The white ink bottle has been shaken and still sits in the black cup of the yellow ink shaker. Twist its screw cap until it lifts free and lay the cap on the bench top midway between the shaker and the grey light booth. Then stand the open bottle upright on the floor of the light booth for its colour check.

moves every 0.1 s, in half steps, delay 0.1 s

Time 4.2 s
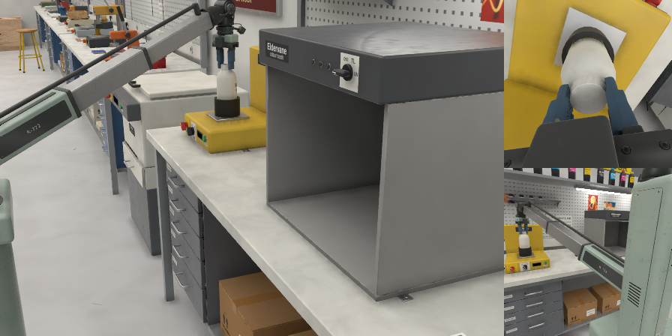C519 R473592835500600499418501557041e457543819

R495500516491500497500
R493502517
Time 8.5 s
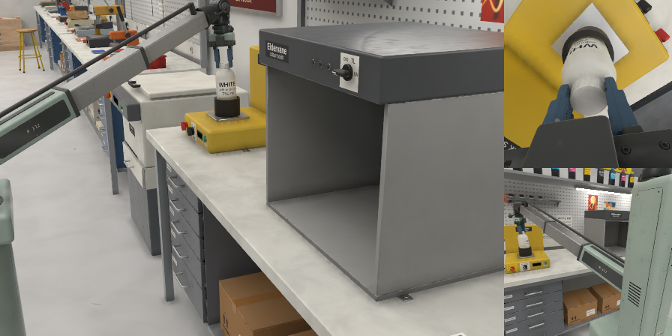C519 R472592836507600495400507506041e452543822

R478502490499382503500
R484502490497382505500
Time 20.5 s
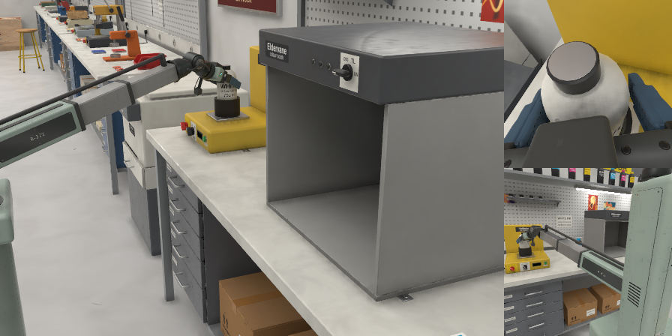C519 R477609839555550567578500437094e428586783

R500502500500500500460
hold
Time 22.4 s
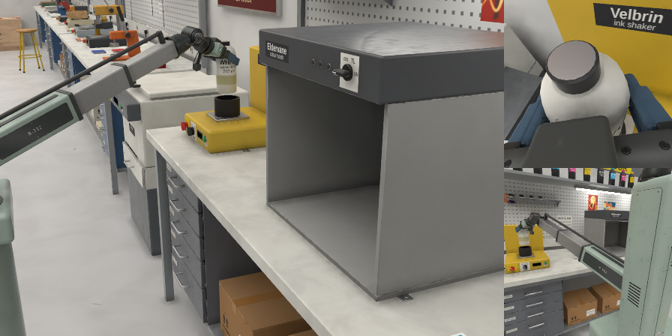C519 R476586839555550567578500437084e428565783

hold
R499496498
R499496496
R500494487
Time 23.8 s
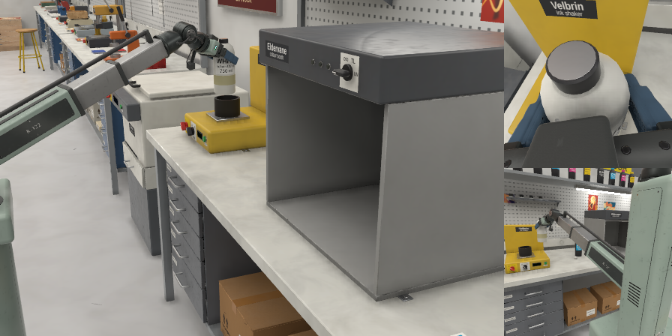C519 R477579796560551562572500431084e424559747

R504502358500510500500
R504506352500510500500
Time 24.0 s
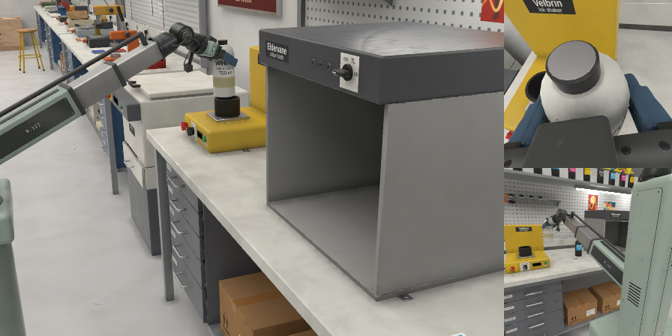C519 R477578782562550561570500428084e422560734

R502508355500510500500
R504510352500510500500
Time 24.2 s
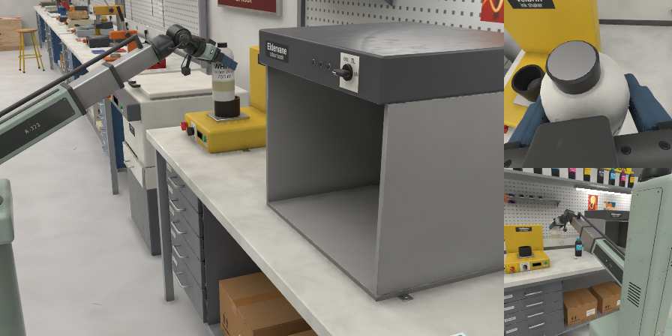C519 R478579767564550558567500426084e421561722

R505512356500510500500
R507514355500510500500
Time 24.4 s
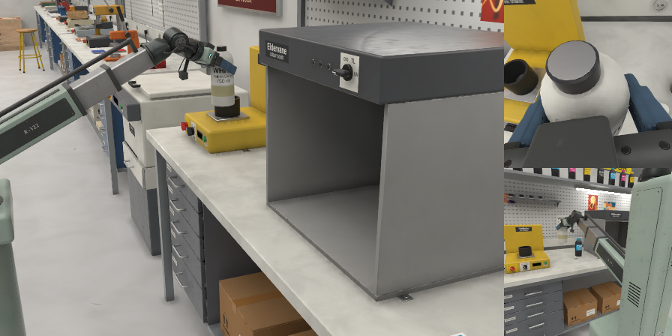C519 R478581752566550556565500424084e420562710

R506516353500510500500
R507516355499510498500
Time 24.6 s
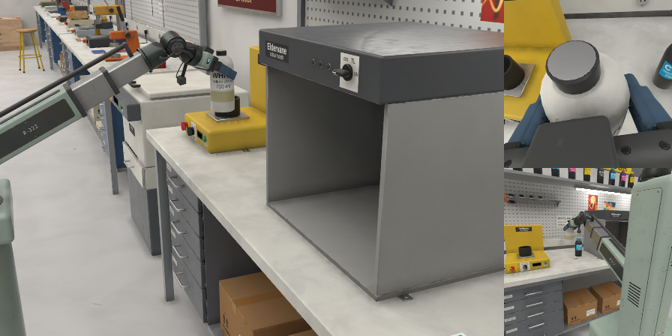C519 R479582737568550554562500422084e419564698

R508518353499510498500
R508520359500510500500
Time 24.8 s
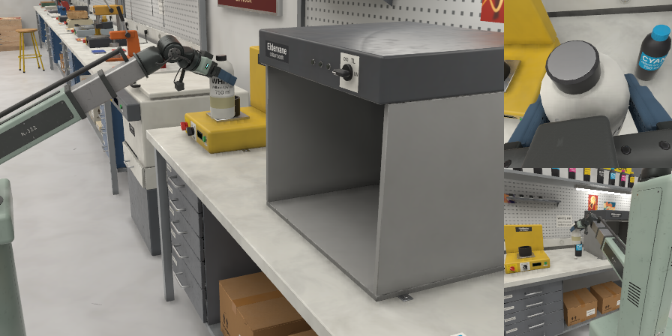C519 R480584722570550551559500420084e418566686

R510520358500510500500
R513520360500510500500
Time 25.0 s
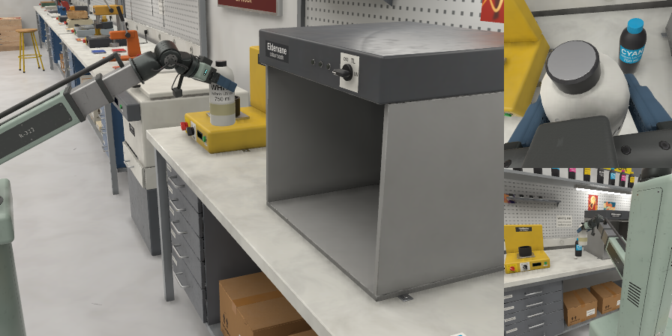C519 R480587707571550549557500418084e417568675

R516522359500510500500
R520524355500512500500
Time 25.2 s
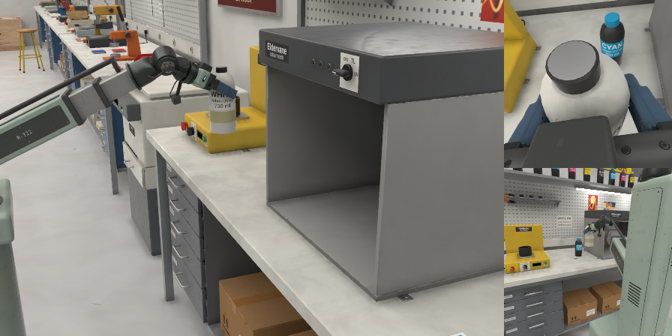C519 R482589693573550547554500416084e417570664

R523522359500512500500
R527524359500512500500
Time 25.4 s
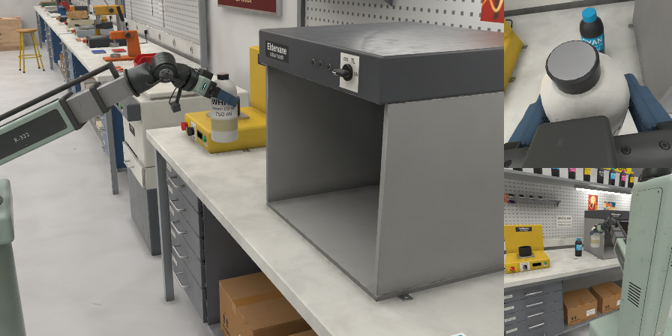C519 R484592678574550544551500414084e418573653

R535526363500510500500
R545526369499510498500
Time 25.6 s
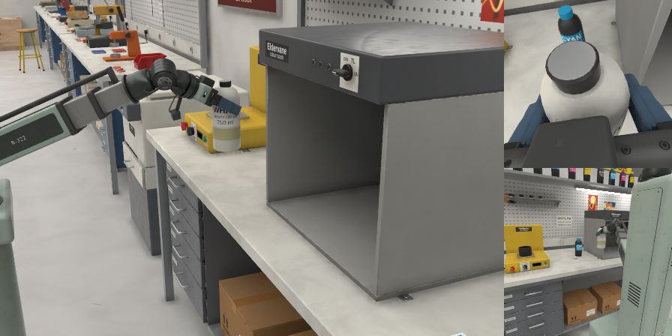C519 R486595664576550541547500412084e420575642

R557526373499512498500
R572526381500512500500
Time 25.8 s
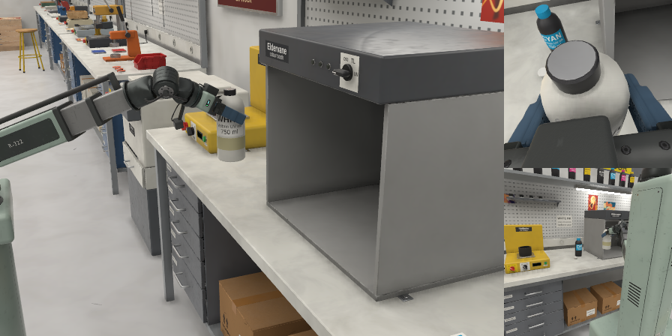C519 R491598650577550539545500410084e423578631

R582528393500512500500
R596528405500512500500
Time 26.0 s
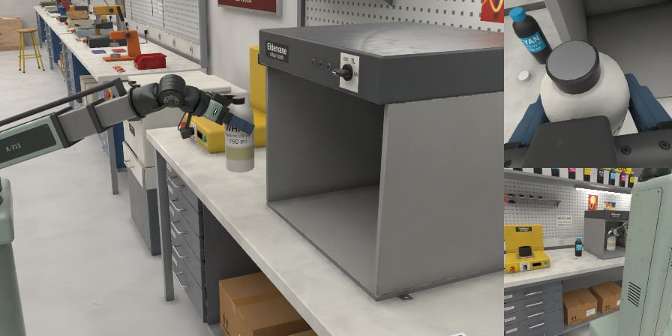C519 R498601637579550535541500409084e429580622

R605530415500512500500
R617528425500512500500
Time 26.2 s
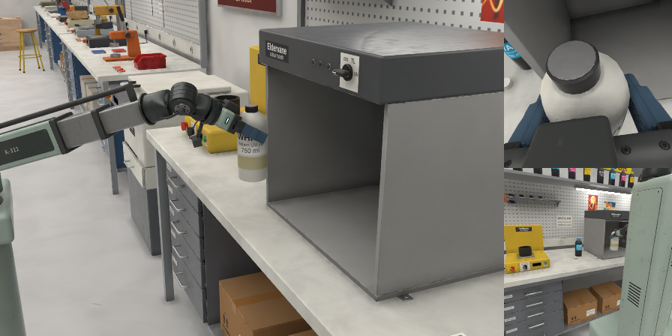C519 R507604627581550532537500407084e438583615

R620530435500512500500
R629530443500512500500
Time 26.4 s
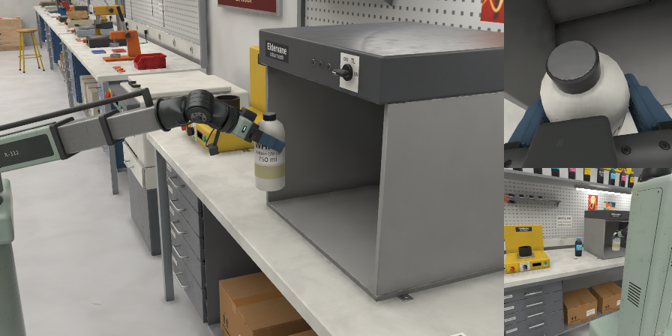C519 R519608620582550529533500406084e449585609

R631534450500512500500
R630532461500512500500
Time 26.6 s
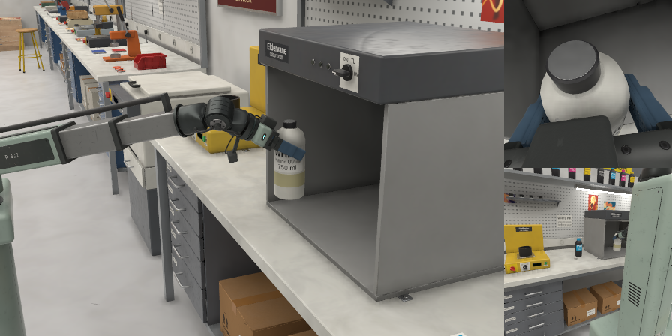C519 R532611613583550525529500404084e461588605

R630534467500510500500
R626534473500510500500
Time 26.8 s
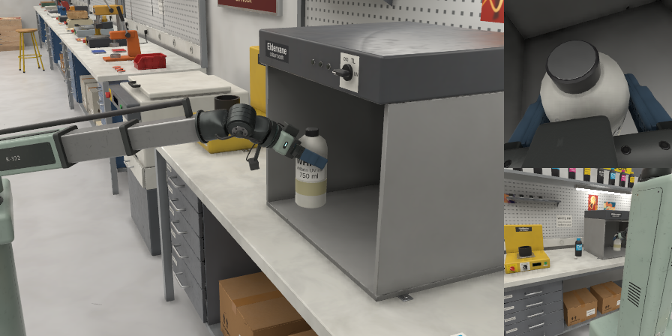C519 R546615609584550522525500403084e474591602

R620536475500510500500
R602528483500510500500
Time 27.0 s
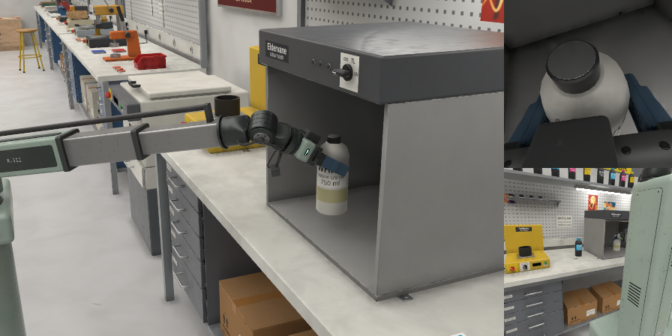C519 R559619606584550519522500402084e487594601

R578522488
R553512494500504500500
